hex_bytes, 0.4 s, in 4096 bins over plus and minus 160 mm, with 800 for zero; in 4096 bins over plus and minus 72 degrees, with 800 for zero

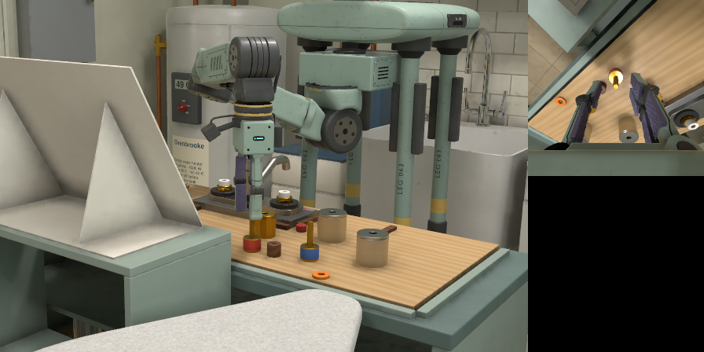R -15 319 1198, 0 100 0, -24 0 97, 47. Camera 412, 0 22 98, 100 -2 0

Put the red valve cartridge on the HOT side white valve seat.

7F77F9A1D8008008009C6
